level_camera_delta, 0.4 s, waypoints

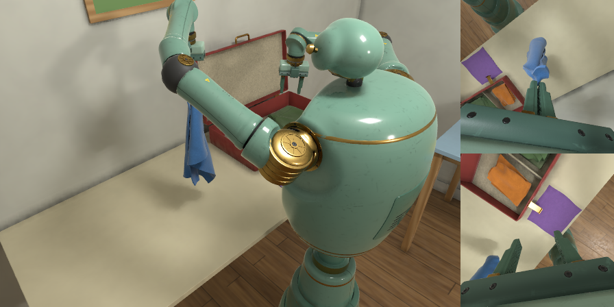R 221 617 1316, -7 99 7, 100 7 -4, 59. L -152 452 1067, -1 100 -1, -100 -1 6, 3. Base. Camera 1037, -2 57 82, 100 4 0

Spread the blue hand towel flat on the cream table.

R500500500499500500500 L500499500500500500497 B500500500
